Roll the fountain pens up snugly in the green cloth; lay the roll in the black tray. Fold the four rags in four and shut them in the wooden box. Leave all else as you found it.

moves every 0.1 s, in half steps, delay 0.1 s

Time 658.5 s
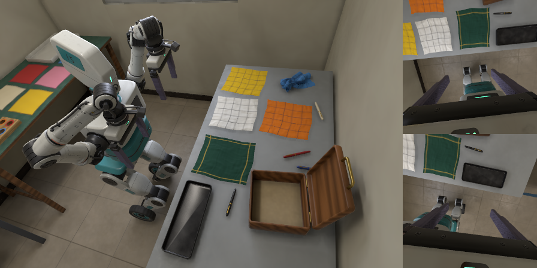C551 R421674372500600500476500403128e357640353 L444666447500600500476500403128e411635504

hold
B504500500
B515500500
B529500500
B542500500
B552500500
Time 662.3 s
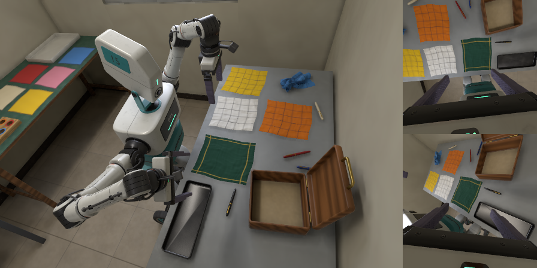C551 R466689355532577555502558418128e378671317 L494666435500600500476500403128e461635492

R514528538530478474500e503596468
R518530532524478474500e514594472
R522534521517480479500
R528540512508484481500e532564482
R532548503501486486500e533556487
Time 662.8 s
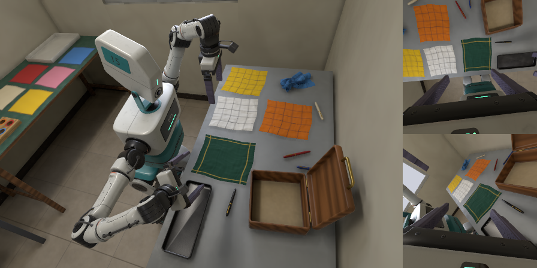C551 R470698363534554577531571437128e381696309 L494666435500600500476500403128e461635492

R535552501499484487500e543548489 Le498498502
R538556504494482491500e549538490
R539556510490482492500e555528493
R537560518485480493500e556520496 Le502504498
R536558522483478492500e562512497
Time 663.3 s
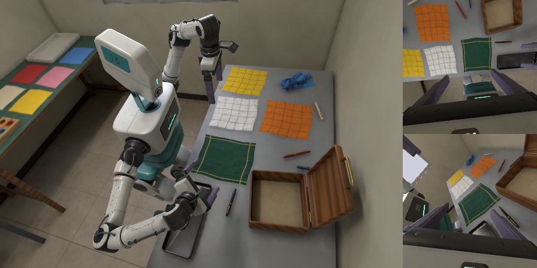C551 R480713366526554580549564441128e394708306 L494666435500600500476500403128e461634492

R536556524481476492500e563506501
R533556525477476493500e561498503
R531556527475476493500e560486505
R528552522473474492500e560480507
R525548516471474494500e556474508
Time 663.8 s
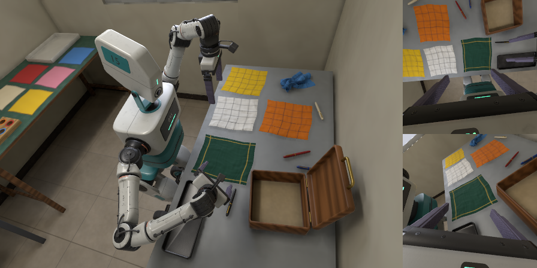C551 R489728373512568572568547444128e411709307 L494666435500600500476500403128e461634492

R523546509468476495500e553468511 Le500500498
R522542503466478495500e550462515
R522538494466478495500e544458515
R519534488466480495500e537458516
R517528479468482495500e533456517
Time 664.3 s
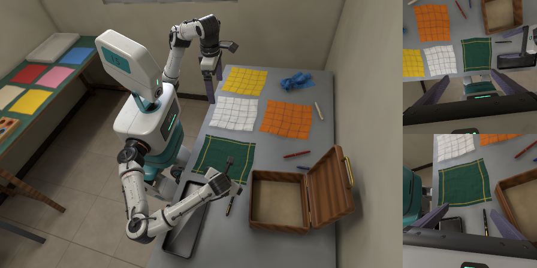C551 R496740374502587550582527450128e426700311 L494666435500600500476500403128e461635491

R516524473468482495500e525460516
R515518468468484497500e523458517
R513512468470486498500e521458519
R513506466472488498500e517462518
R511504466476490499500e513468515
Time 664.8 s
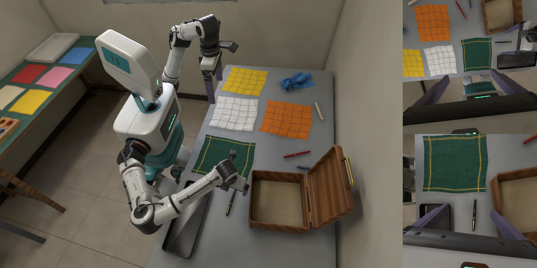C551 R500745366499597522590510458128e434688316 L494666435500600500476500403128e461635492

R509500467478492497500e509468514
R509498469480494498500e507470514
R507498475482494498500e506476511
R507498477486496499500e504482509
R506496481490498498500e501486506
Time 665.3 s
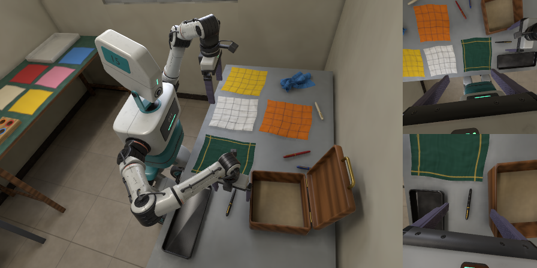C551 R502745358499600504593502464127e436680320 L494666435500600500476500403128e461635492

R504496489494500499500
R503496495
hold
hold
hold
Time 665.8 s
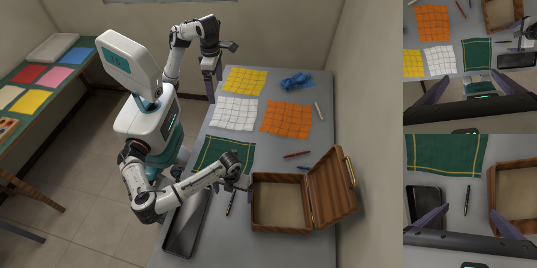C551 R503745356500600500593500464128e437678321 L494666435500600500476500403128e461635491

hold
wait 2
R498500502
hold
R500500500
hold
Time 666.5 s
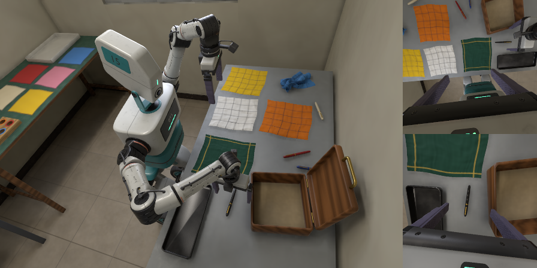C551 R503745356500600500593500464128e436678321 L494666435500600500476500403128e461635491

R500502500500500500468
R496502501
R491502502500498500460
R491504504500498500460
R491508504500500500460
R491512502500500500460
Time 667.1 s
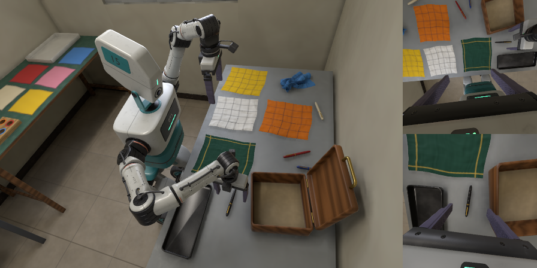C551 R501746357500600500594500465094e435679320 L494666435500600500476500403128e461635491

R496516501500500500460
R498520502500500500469
R500524500
R500528500
R498534500
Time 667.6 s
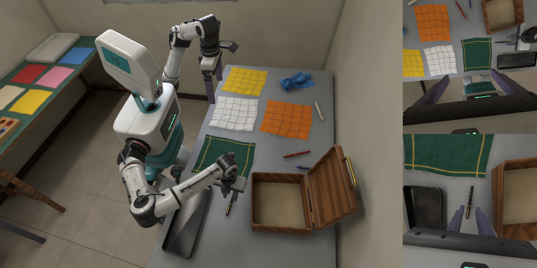C551 R500751357500600500594500465035e435681319 L494666435500600500476500403128e461635491

R500536500
R500534500
R500530500e500506498
R500522500e502502500
R500512502
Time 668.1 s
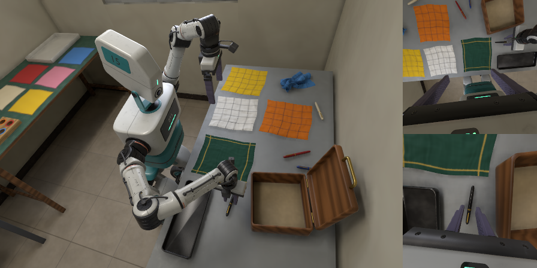C551 R500760357500600500594500465035e436684318 L494666435500600500476500403128e461635491

hold
hold
R500506500
R500512500500500500497
R500518500
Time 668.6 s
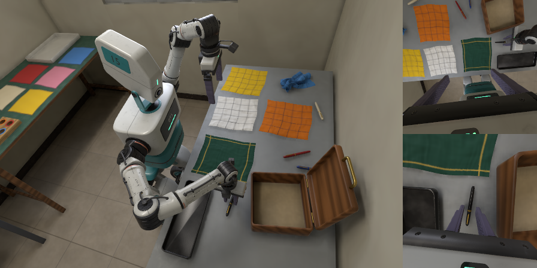C551 R500762357500600500594500465035e436684318 L494666435500600500476500403128e461635491

R500520500
R500522500
R500522498500500500496
R500520500
R500520500
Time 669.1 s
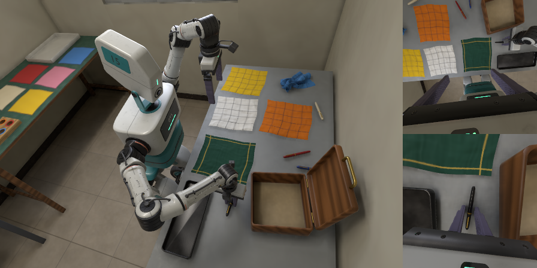C551 R500766357500600500594500465028e437687318 L494666435500600500476500403128e461635491

hold
hold
R500510500500500500496
R500500500
R500498500500500500496
hold
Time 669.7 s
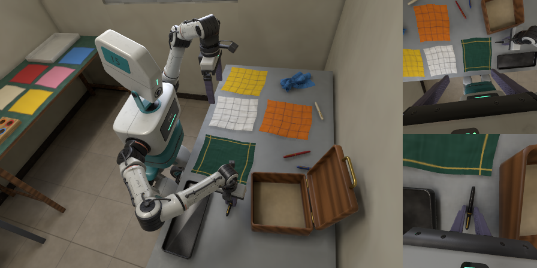C551 R500766357500600500594500465024e437687318 L494666435500600500476500403128e461635492

R500498500500500500496
hold
R500500500500500500496
R500500500
R500500500500500500497
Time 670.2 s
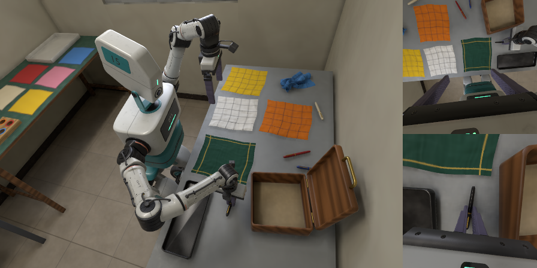C551 R500766357500600500594500465013e437687318 L494666435500600500476500403128e461635491

hold
R500500500500500500497
R500500500500500500497
R500500500500500500497
R500500500500500500497
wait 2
R501488504500500500497
R500478508
R503470515e503480507
R503468523
R508472539500498500500
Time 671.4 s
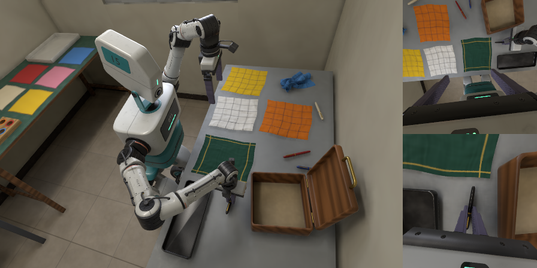C551 R500762359500600500594500465013e437685319 L494666435500600500476500403128e461635492

R509480553500496500500
R513486564500494500500
R515490573e543484538
R518494577500496500500e544484542
R518496577500496500500e544488544
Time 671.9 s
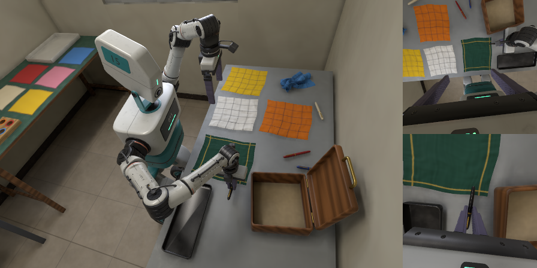C551 R503757374500600500595500468013e446680326 L494666435500600500476500403128e461635492

R518500577e543490546
R518504577502498498500
R518506577
R516508577
R516510569500500500500
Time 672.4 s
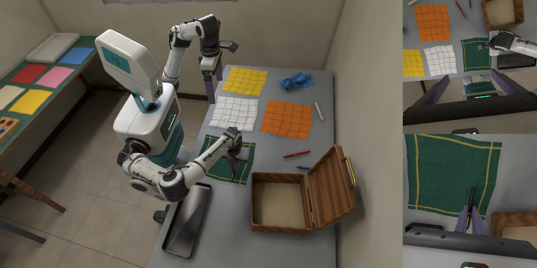C551 R507757395500600500596500470013e458679340 L494666435500600500476500403128e461635491

R514514558
R512522541e521502535
R509528526e515506524
R505528515
R502526511
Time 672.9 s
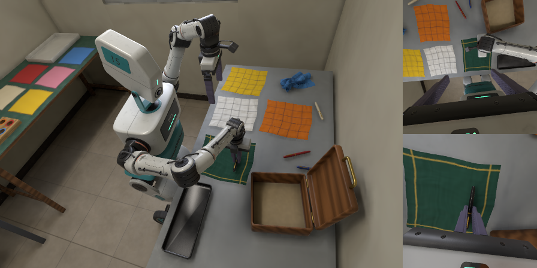C551 R511762409500600500596500470013e465680351 L494666435500600500476500403128e461635491

R501514504
R500504500
hold
hold
R500500500500500500509
